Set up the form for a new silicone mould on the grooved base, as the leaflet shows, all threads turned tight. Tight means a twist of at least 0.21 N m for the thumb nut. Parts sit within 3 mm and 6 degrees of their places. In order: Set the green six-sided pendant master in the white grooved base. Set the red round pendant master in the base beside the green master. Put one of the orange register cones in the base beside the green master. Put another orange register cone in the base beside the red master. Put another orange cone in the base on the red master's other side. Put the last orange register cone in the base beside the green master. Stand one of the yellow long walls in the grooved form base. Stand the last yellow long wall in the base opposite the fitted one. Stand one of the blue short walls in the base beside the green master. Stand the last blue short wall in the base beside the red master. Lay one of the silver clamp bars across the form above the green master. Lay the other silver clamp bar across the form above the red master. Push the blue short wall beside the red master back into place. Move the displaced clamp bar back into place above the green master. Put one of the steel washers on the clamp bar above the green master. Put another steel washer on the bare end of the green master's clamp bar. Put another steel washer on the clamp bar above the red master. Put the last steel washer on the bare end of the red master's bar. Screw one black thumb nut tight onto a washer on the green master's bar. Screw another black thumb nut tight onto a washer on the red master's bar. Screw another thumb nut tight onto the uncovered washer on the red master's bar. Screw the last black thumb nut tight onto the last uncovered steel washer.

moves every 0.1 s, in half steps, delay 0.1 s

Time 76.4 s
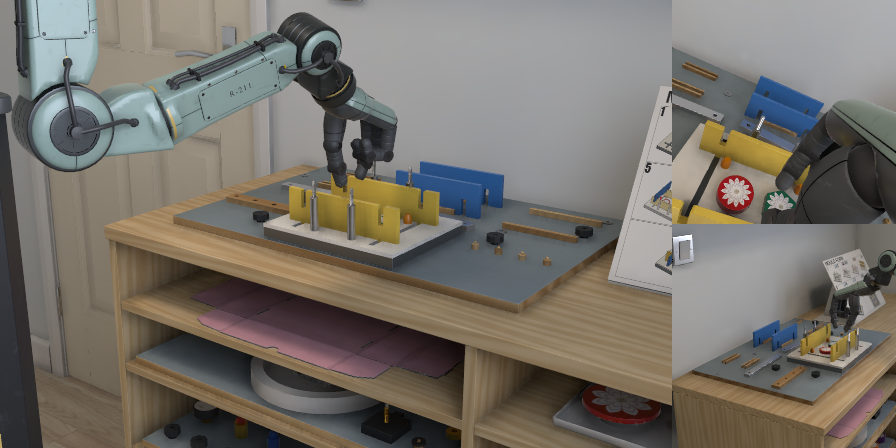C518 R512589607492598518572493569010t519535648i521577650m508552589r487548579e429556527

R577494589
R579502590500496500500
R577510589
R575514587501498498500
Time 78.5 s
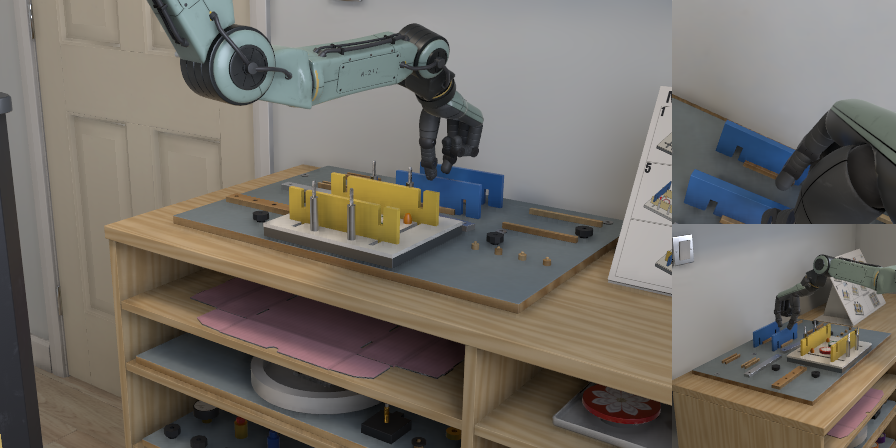C518 R548601647491598516569495572010t519535648i521577650m508552589r487548579e469543559

R500516500
R500512500
R500510500
R500504500
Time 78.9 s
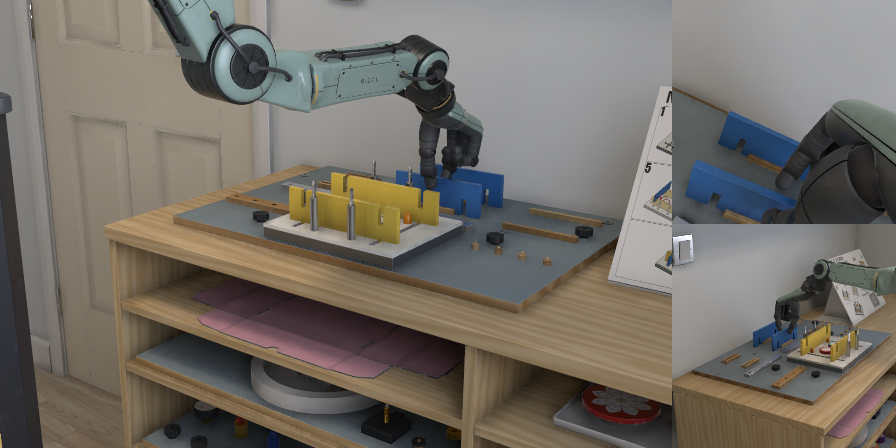C518 R548605647491598516569495572010t519535648i521577650m508552589r487548579e469543559

hold
hold
Rt500501500i500497500
Rt500504500i501494500
Ri501494500
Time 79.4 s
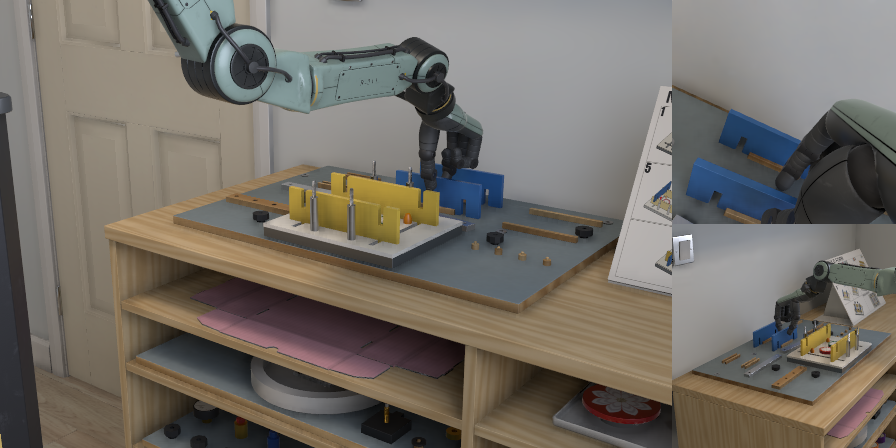C518 R548605647491598516569495572009t519536648i521576650m508552589r487548579e469543559

Rt500504500i501494500
Rt500504500i500494500
Ri500494500
Rt500504500i501494500
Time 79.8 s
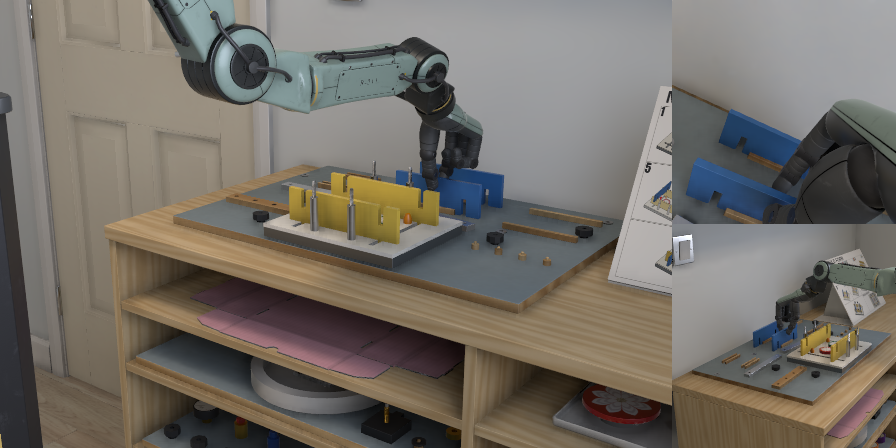C518 R548605647491598516569495572000t519541648i522568651m508552589r487548579e469543559

Rt500504500i501495499
Rt500502499
Rt501507498i502491497m500500498r500501498
Rt501511496i502487495m500500496r500500496
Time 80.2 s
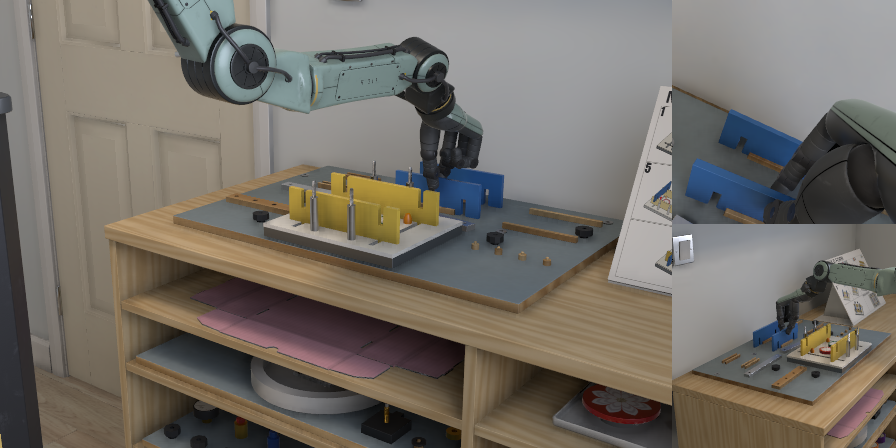C518 R548605647491598516569495572000t519542649i522565651m508552589r487548579e469543559

Rt501512496i502487495
R500498500t501513496i502487495m500500496r500500497
R500486500m500500496r500500497
R500472500m500500496r500500497
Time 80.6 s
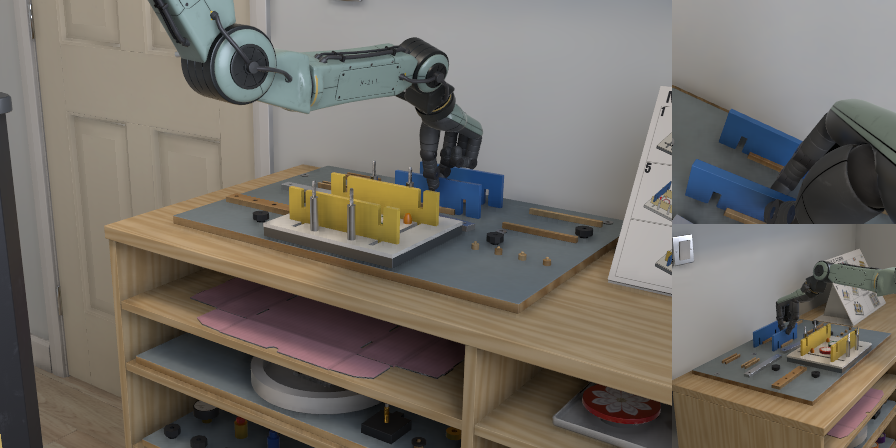C518 R548605647491598516569495572000t519543648i523564650m508552584r487549575e469543559

R501460498500502500500m500500496r500500497
R500452494500508500500m500500496r500501497
R500444481500528500500
R500440468500546500500t502513496m500501497r500501497
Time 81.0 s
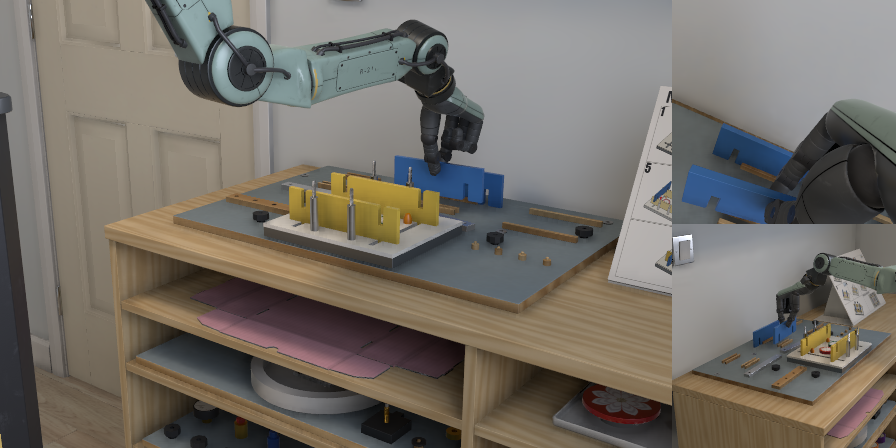C518 R548595646492598517573494568000t519543648i523564650m508552579r487549571e466544557

R497448461500556500500
R494462454500560500500
R487472448500562500500t503513496m500501498r500501498
R483478442497564501500
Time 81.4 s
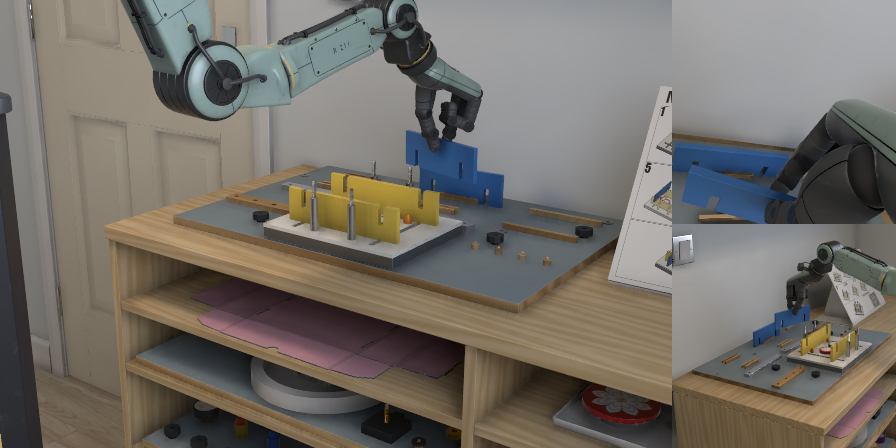C518 R547586638499598519593494537000t519543648i523564650m508553577r487550569e459548555

R478484438497564501500
R471488432498564499500
R465492426498564499500
R460494422497564501500
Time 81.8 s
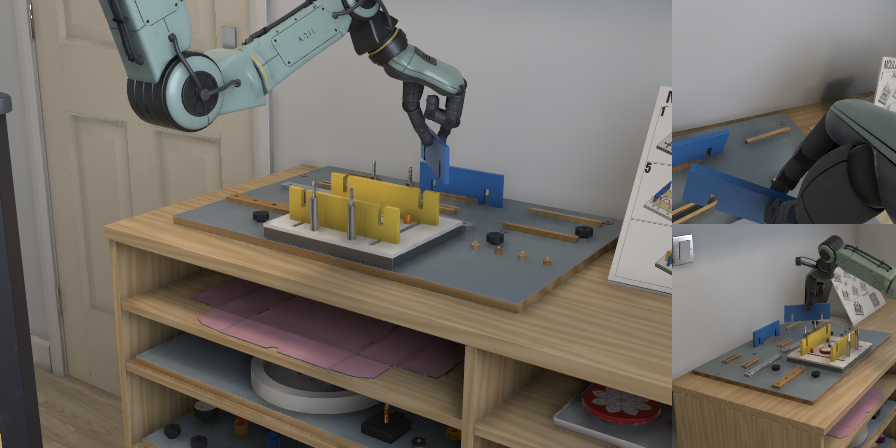C518 R542581622509598517598494482000t519543648i523564650m508554575r487551567e450551551

R454498418497562501500
R454502418497560501500
R459508430497550501500
R468512450497536501500
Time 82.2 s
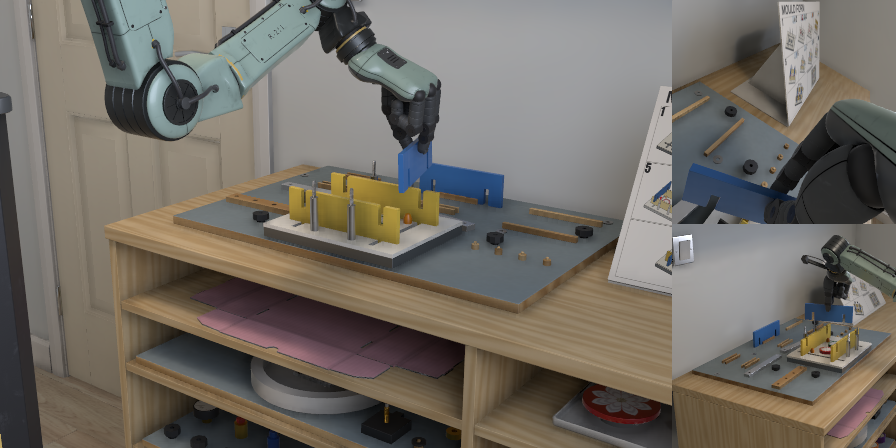C518 R532581604516598512580494440000t520543648i523564650m508554575r487551567e445553547

R484514472497518503500
R497512491
hold
R500502500
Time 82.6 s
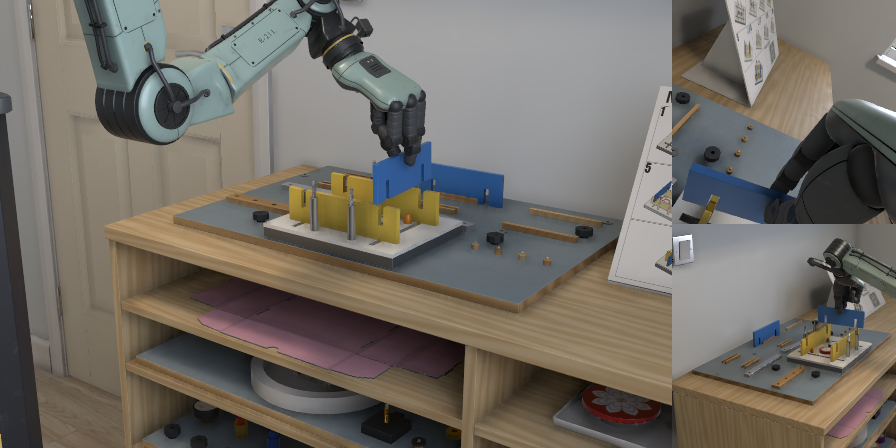C518 R529583599516598509573494431000t520543648i523564650m508554575r487551567e444553546

hold
hold
R499504502499510504500
R501512503498518506500
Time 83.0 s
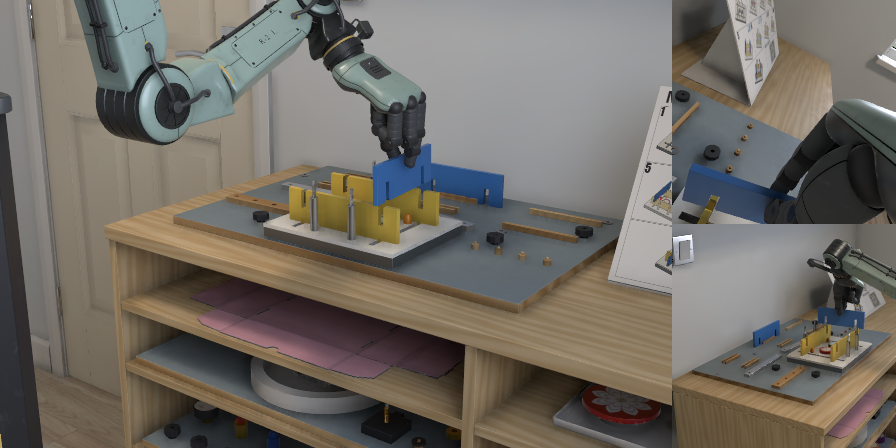C518 R529584599516598509572495431000t519543648i523564650m508554575r487551567e445553547

R502526501499512504500t504513496r500501500
R500538500499504502500
R498536499
R500528500499500502500
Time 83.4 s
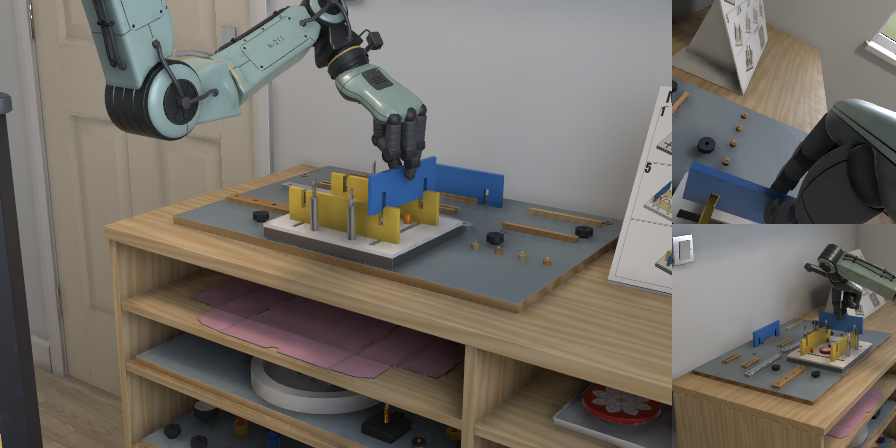C518 R529590599514599507566496425000t520543648i523564650m508554575r487552567e446552549

R500524500
R501522503499500502500
R500524500
R500520500
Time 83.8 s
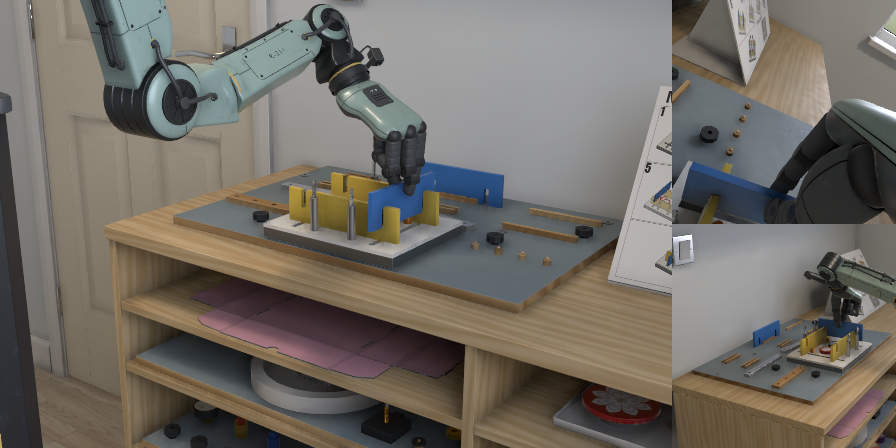C518 R529596599512599506566496425000t520543648i523564650m508554575r487552567e446552549

R498514499
R500508500
R501506503
R503504503
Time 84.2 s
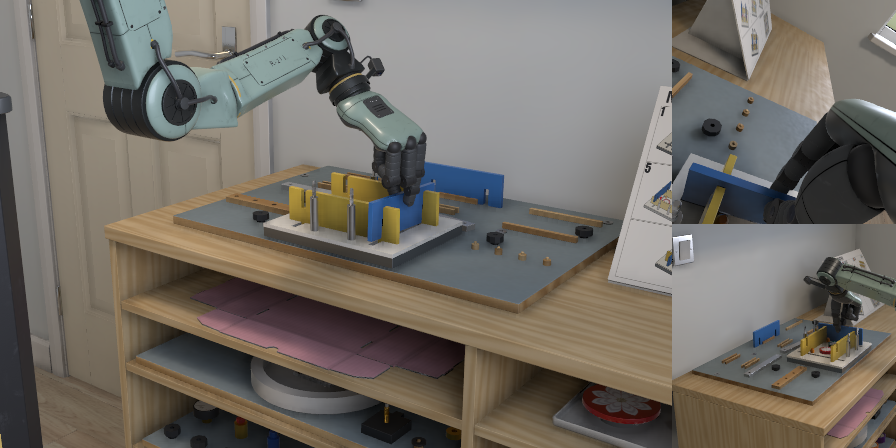C518 R529599599512599506566496425000t520543648i523564650m508554575r487552567e446552549

R501504503503500499500
R498506499503500497500
R497506497503500497500
R497504497503500497500
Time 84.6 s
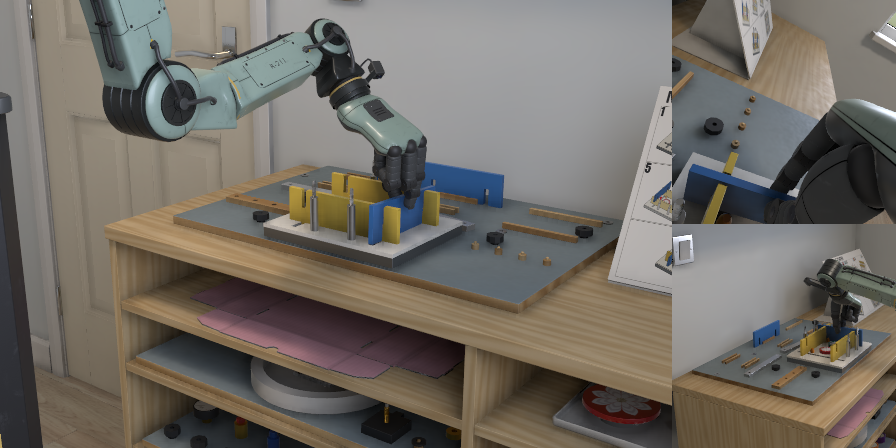C518 R529600600514599507566496425000t520543648i523564650m508554575r487552567e445553547

R499502497
hold
R500500500
hold
Rt503510497i501491497
Rt501503499i500497499
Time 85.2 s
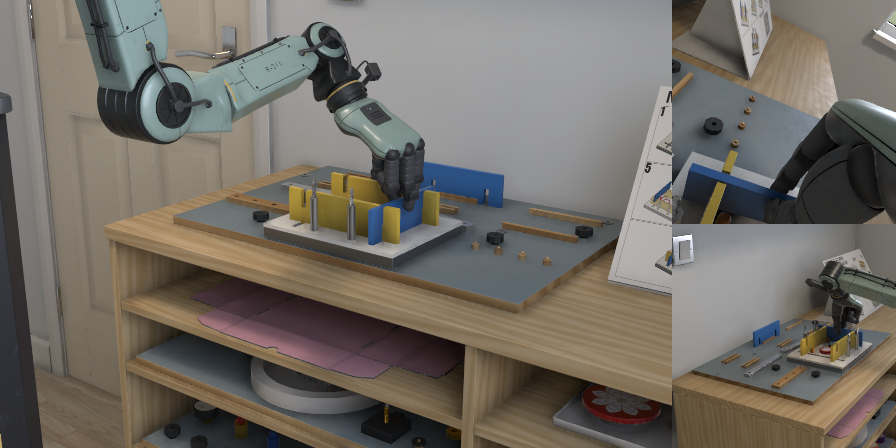C518 R529601599515599508566496425000t520542648i523565651m508554575r487552567e444553547

Rt500499500i500501500
hold
Rt500499500i500501500
hold
Rt501497500i500503500
Rt500493500i499509499m500499504r500499503
Rt500492500i498511499m500496506r500499506
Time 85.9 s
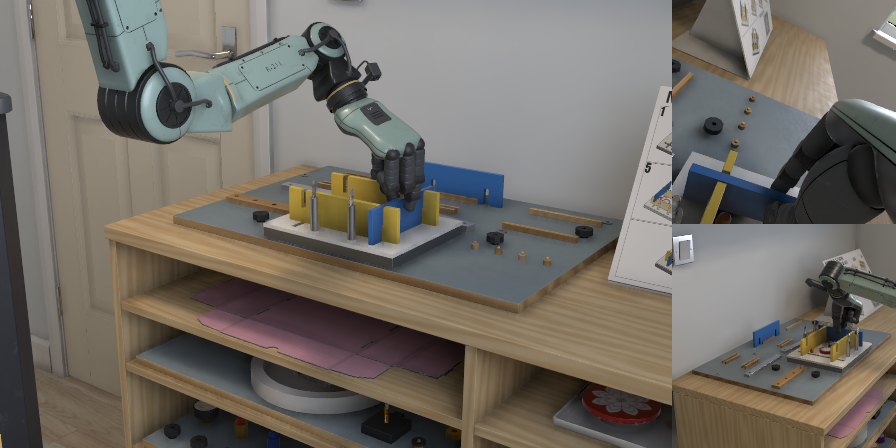C518 R529601599515599508566496425004t520538648i523569650m508554576r487551568e444553547

Rt499495500m500500506r500499506
Rt500499500i499504500m500500504r500499507
Rt500502500m500503506r500499506
R500498500i500499500r500498505
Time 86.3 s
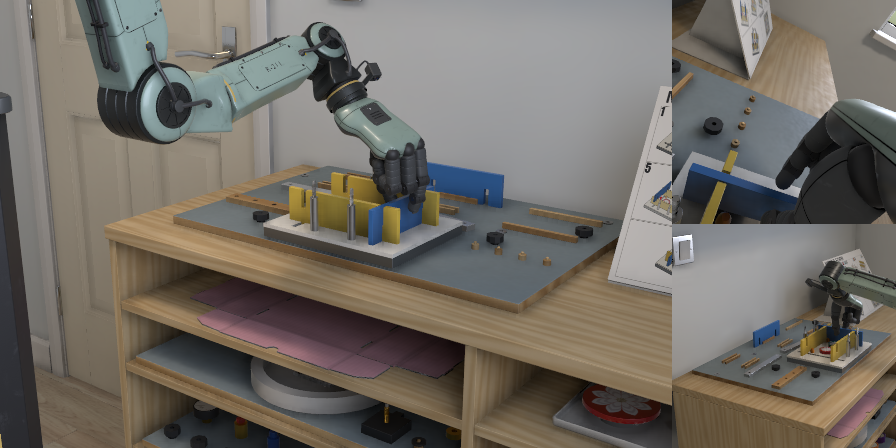C518 R529601599515599508566496425012t520534648i521578650m508553583r487550576e444553547

R500484500r500499503
R501468503500498500500m500500502
R507446513499490502500
R514434528497478503500m500499501
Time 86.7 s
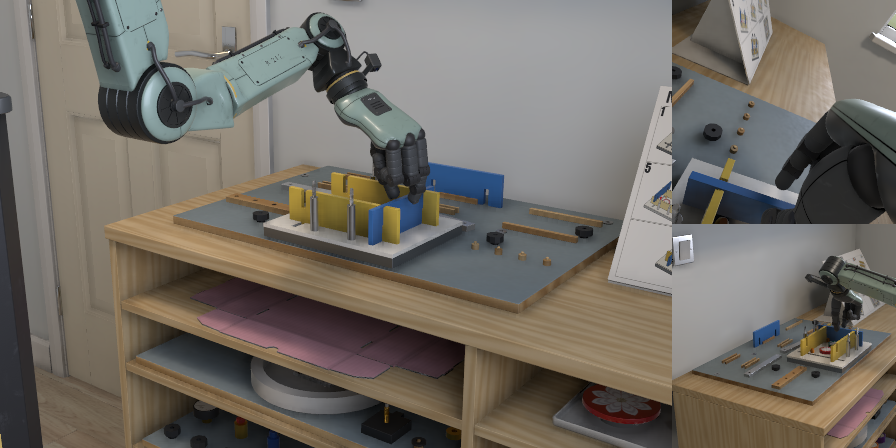C518 R529594600514599509569497428011t520535648i521577650m508554587r487549579e445553547

R527444555492460504500m500499501
R537466577488446505500m500499501
R540484586486438504500m500499502
R539496588489436503500
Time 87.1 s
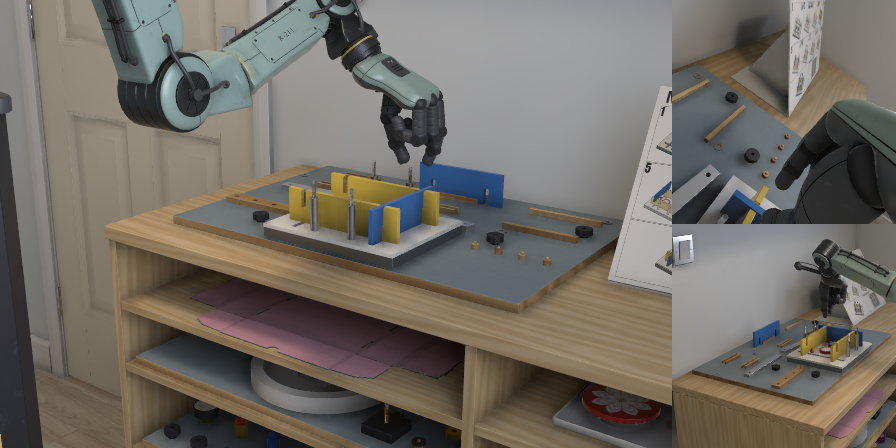C518 R536585615508600504591495459010t519535648i521577650m508553589r487549579e451550555

R540502586489436501500
R540506586490436499500
R537512587490436497500
R537516587491438495500
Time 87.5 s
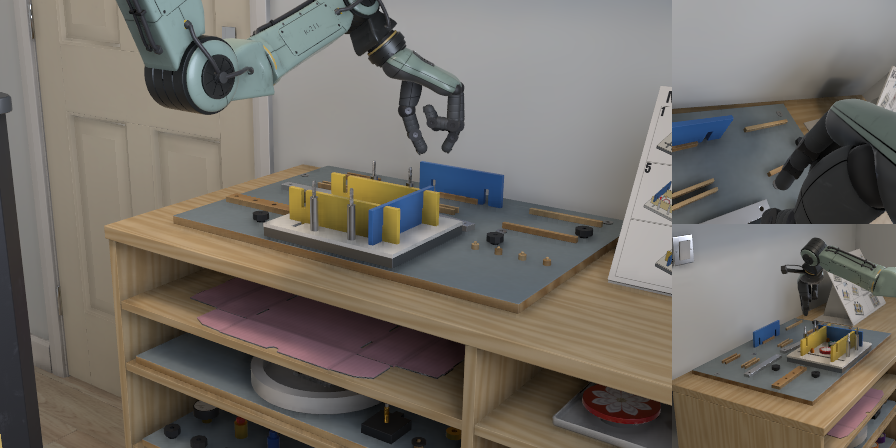C518 R545586634507600498600494507010t519535648i521577650m508552590r487549579e458545563

R538520585492438493500
R538522585492436493500
R537524583492438491500
R534526578494442492500
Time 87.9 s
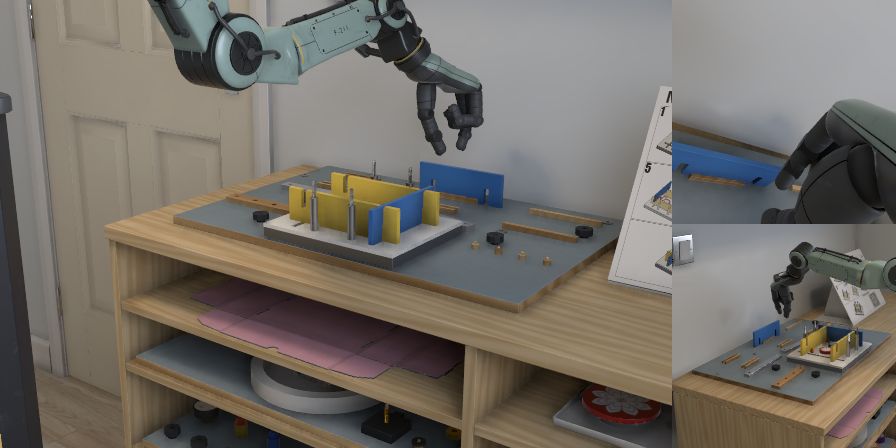C518 R555591653513599494584492553010t519535648i521577650m508552590r487549579e468538572

R526528563496452492500
R518526543500466494500
R508520521501482496500
R500514506503494499500
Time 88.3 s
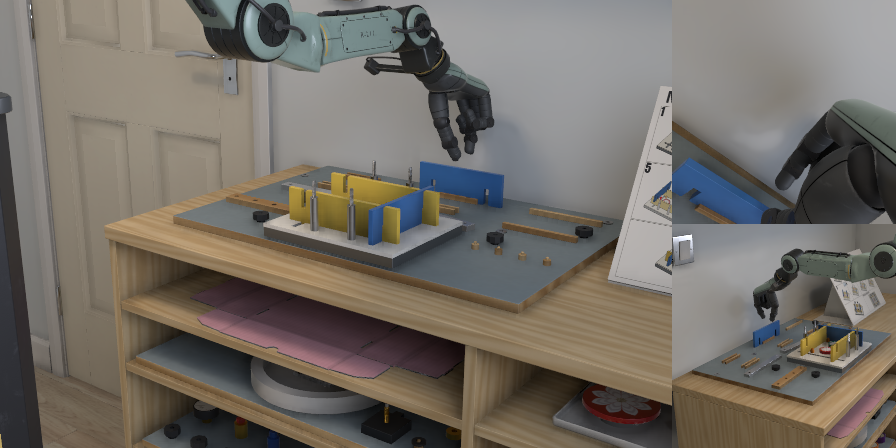C518 R559596663519598494567491574010t519535648i521577650m508552590r487549579e474531577

hold
hold
hold
R499512502
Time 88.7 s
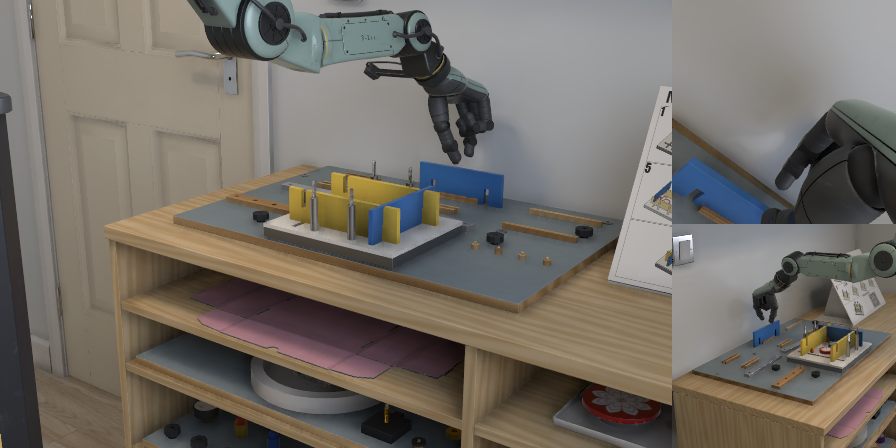C518 R559597663519598496567490574010t519535648i521577650m508552590r487549579e474531577

R499524502499500502500
R499526502
R500524500
R500522500
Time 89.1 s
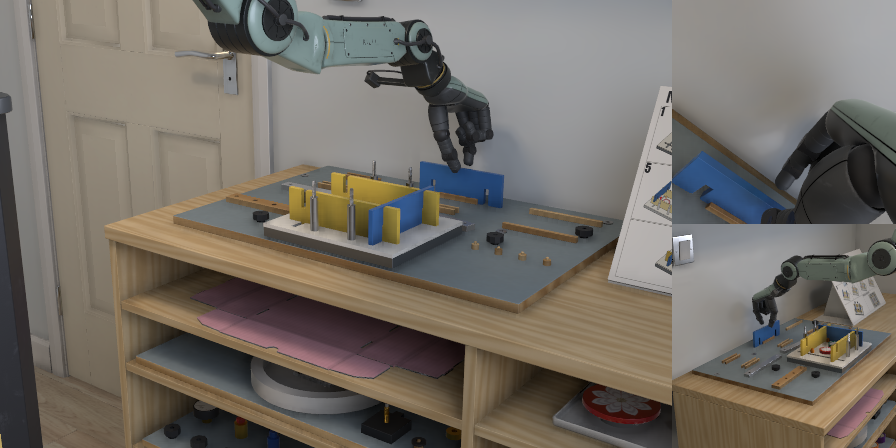C518 R559602664518598495567491574010t519535648i521577650m508552590r487549579e475530578

R500516500
R500510500
R500508500
hold
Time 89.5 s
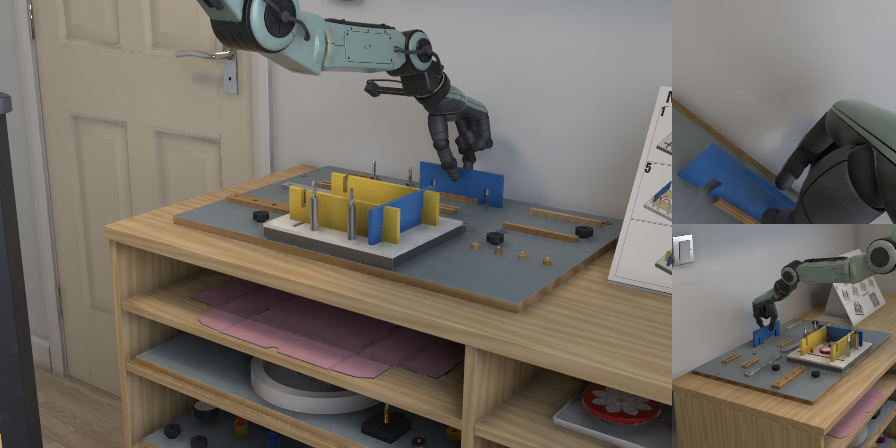C518 R559605664518598495567491574010t519535648i521577650m508552590r487549579e476529579

R500502500
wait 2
Rt500501500
Rt500504500i500497500
hold
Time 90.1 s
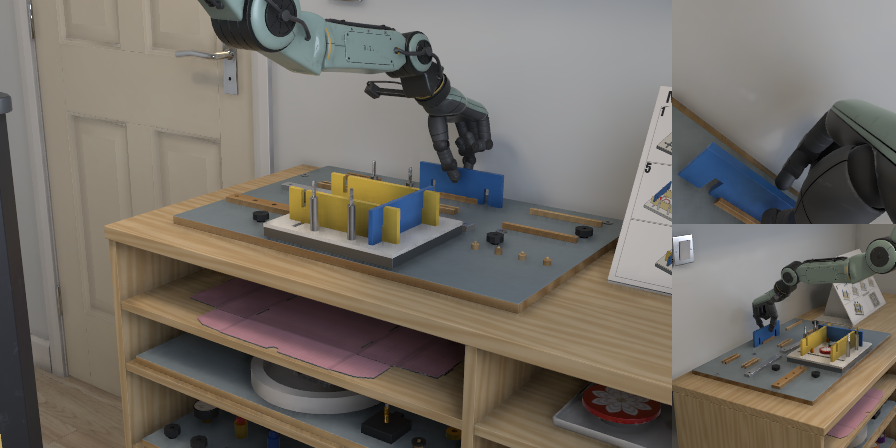C518 R559605664518598495567491574010t520536648i521577650m508552590r487549579e476529579

Rt500504500i500497500
Rt500503500i500496500
Rt500503500
Rt500503500i501496500
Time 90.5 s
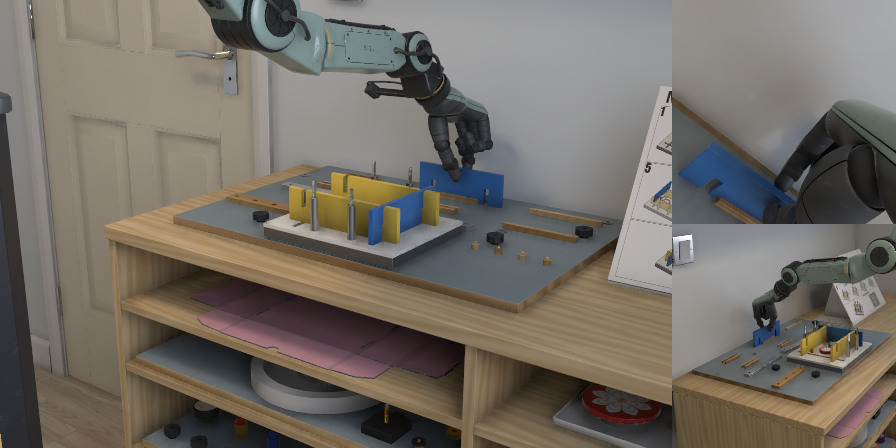C518 R559605664518598495567491574004t520540648i521573650m508552590r487549579e476529579

Rt500503500i501496500
Rt499503500i500496500
Rt500504500i500496500
Rt500499500i500499500
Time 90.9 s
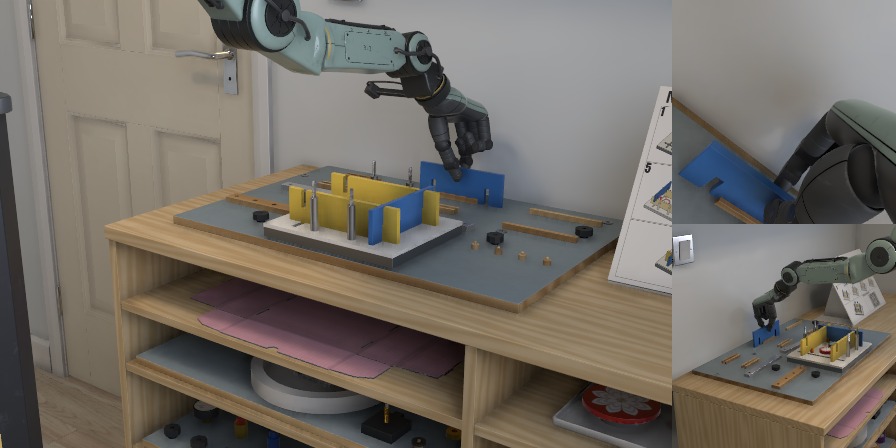C518 R559605664518598495567491574000t519543649i522568650m508552590r487549579e476529579

Rt501504499i501496499m500500499
Rt501509497i501492497m500500496r500500497
Rt501513496i502489496
R500498500m500500496r500500496
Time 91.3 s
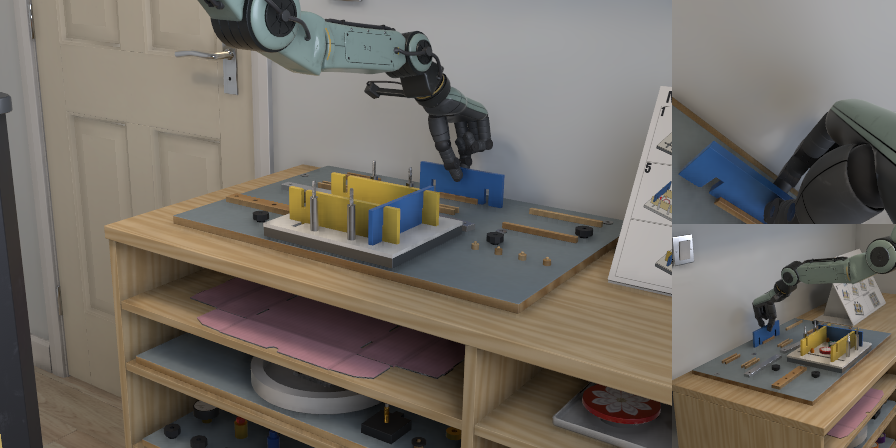C518 R559605664518598495567491574000t520544648i522567650m508552587r487549578e476529579

R500486500t501512496i502489496m500500496r500500497
R500472500m500500496r500500497
R494464494500494500500m500500496r500500497
R481460486500486500500m500500496r500500497
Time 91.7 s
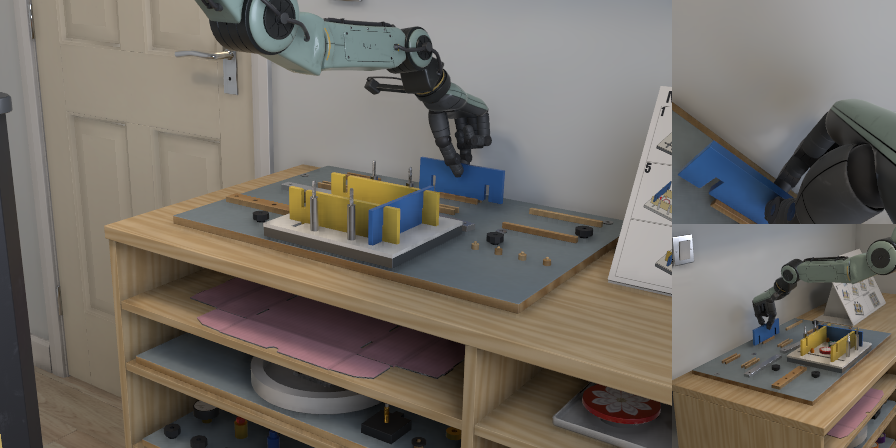C518 R559601664519598496566491574000t520545648i522566650m508553582r487549574e475531577

R467460477500476500500m500500496r500501497
R459460470500468500500
R453460464500464500500m500501497r500501497
R442458459501456503500
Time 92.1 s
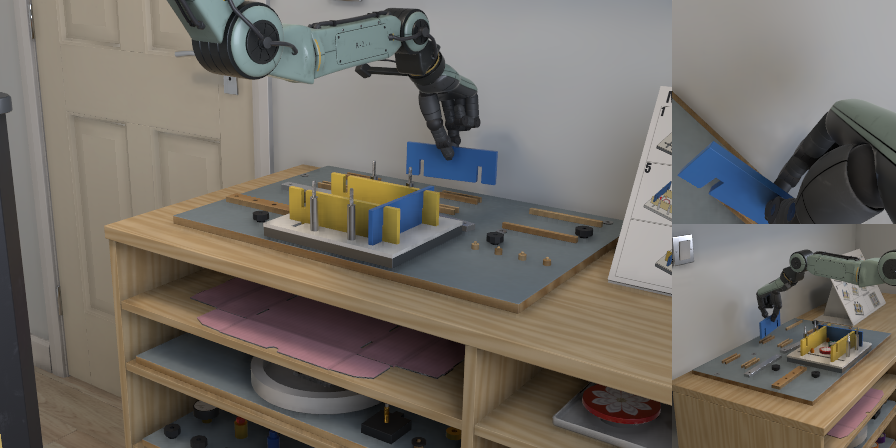C518 R551592658520598499550490586000t520545648i522566650m508553578r487550570e468540567

R432458451499448502500
R423458444499442502500m500501499r500502498
R418458441499438502500
R417462438499436502500
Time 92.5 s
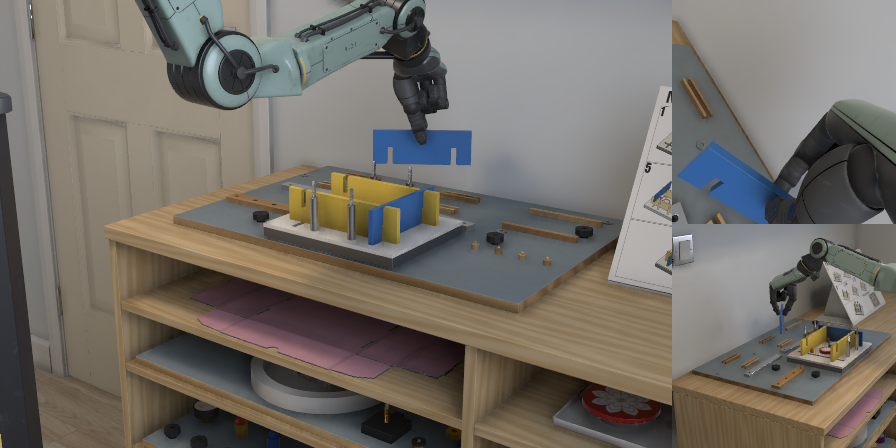C518 R535583648519598508512490599000t520545648i522566650m508554576r487551568e462546556

R416468440499434504500
R416472440499434504500
R418478441499434504500
R418492441497436503500
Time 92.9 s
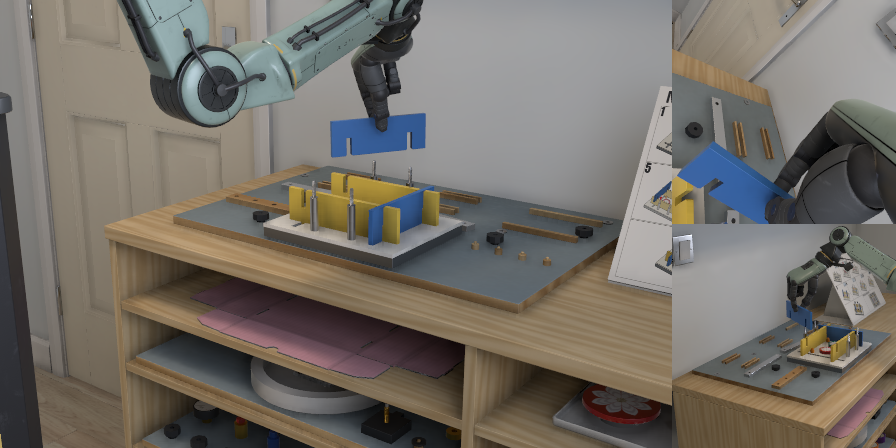C518 R516576635513598516463490592000t520545648i522566650m508555576r487552567e459549550

R420506441497438503500
R437524455499450504500
R460542473499468504500
R483542488497484501500
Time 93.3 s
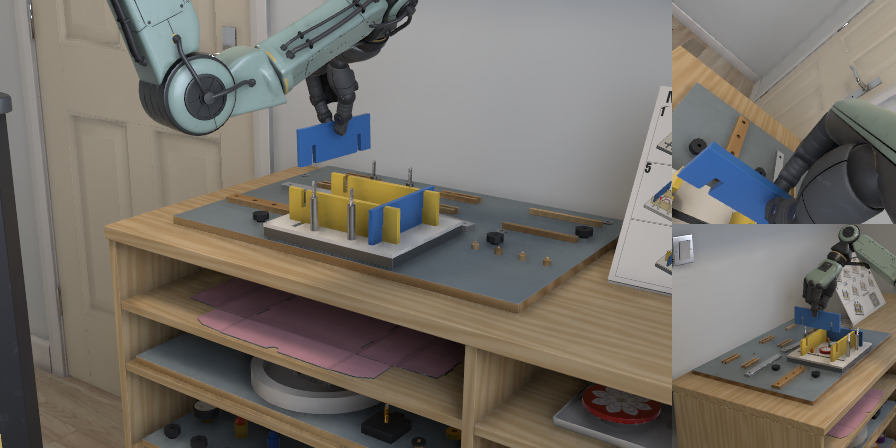C518 R501577625506598520431490572000t520545648i522566650m508555576r487552567e456550547

R495524496
R498510499
R498502499499500502500
hold
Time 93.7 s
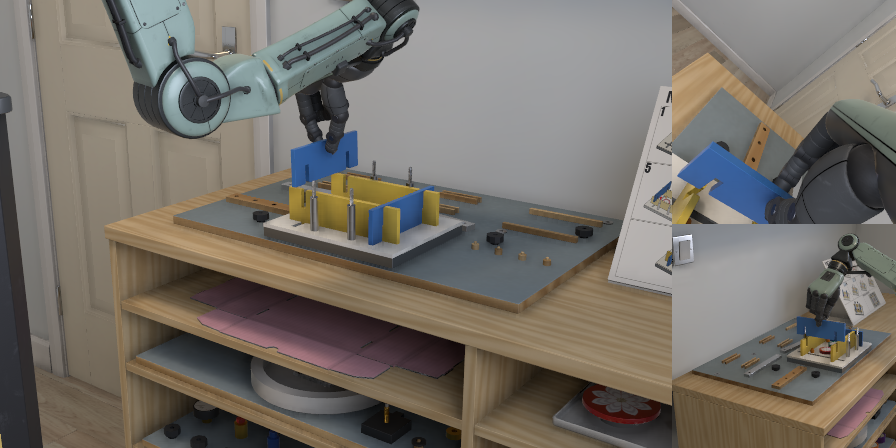C518 R499584623504598519426490567000t520545648i522566650m508555576r487552567e455551546

hold
R503500499
R503502497503504499500
R503504497504506499500
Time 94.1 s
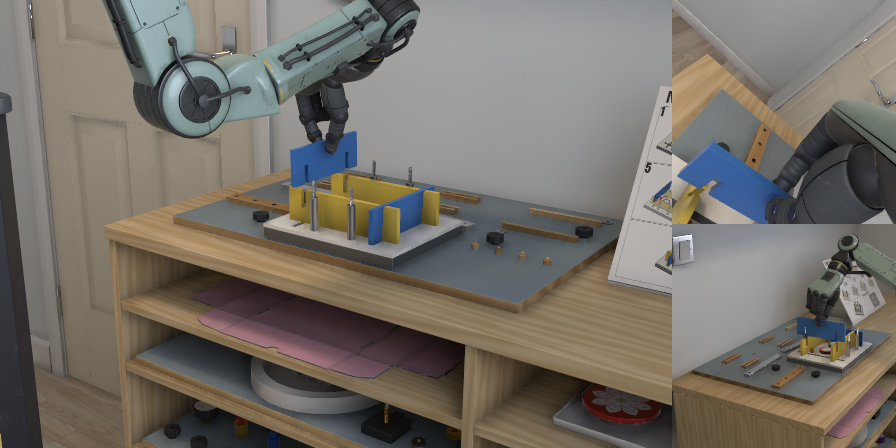C518 R499584623504598519426490567000t520545648i522566650m508555576r487552567e455551546

R501508498504504499500
R500512500
R500526500
R500538500
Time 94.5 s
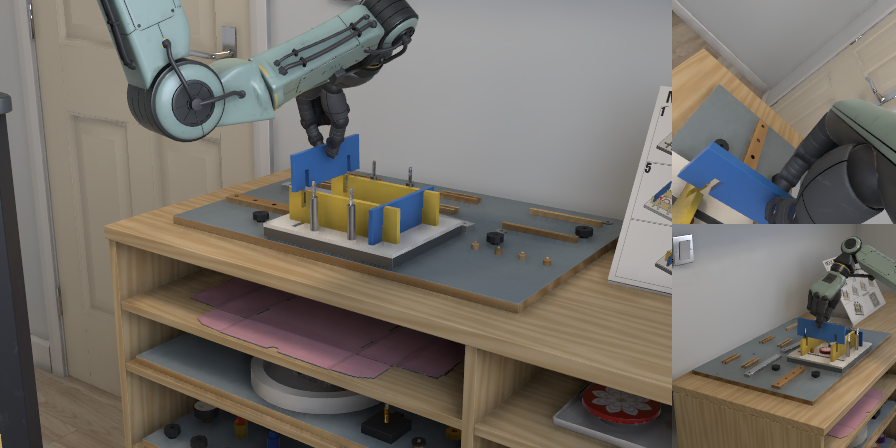C518 R499586623505598522428489569000t520545648i522566650m508555576r487552567e453552544

R501536498
R499528497
R499524497503500499500
R498522499
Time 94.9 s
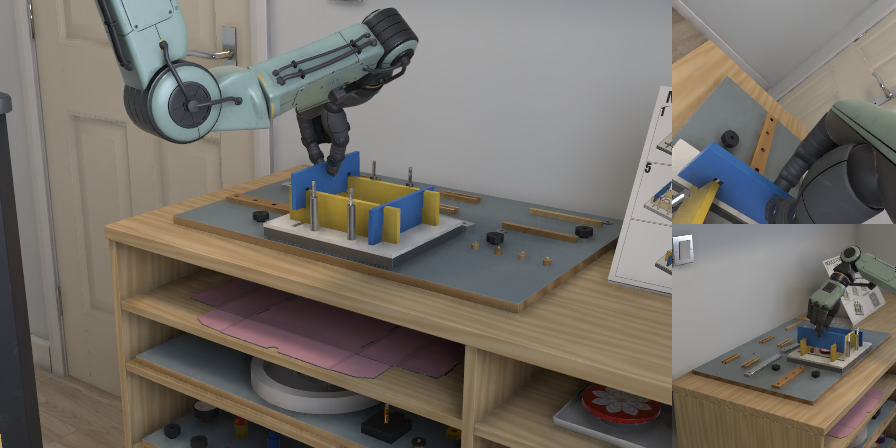C518 R499594622505598522428489569000t520545648i522566650m508555576r487552567e452552543

R500520500
R500520500
R500516500
R500510500
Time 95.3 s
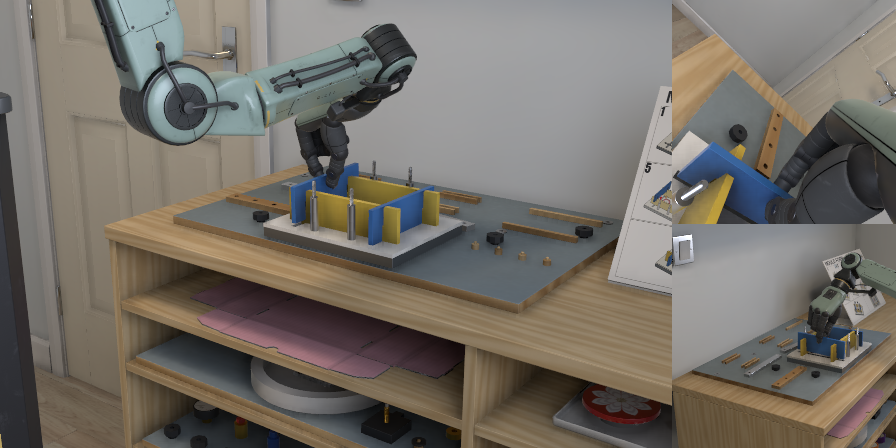C518 R499599622505597522428488569000t520545648i522566650m508555576r487552567e451552543

R499506497
R497504495
R499504497t503512496
R501504503497500501500
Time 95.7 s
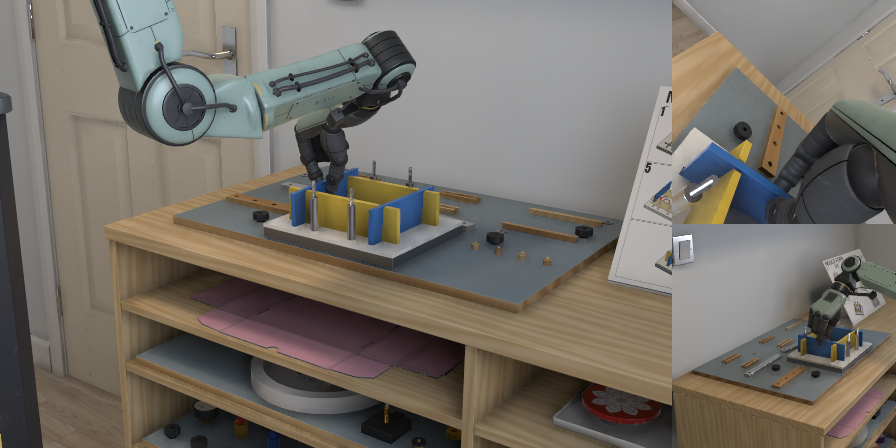C518 R499600622506597522428488568000t519545648i522566650m508555576r487552567e451552543

R503504503495500503500
R501504503
hold
R500502500499500502500
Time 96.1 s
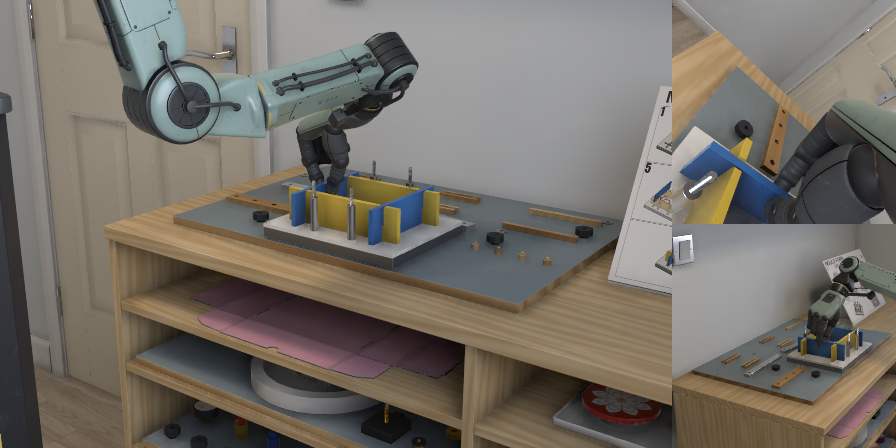C518 R499601622504598520428489569000t520545648i522567650m508555576r487552567e452552544

hold
hold
Rt501508498i501491497
Rt500503499i500497499
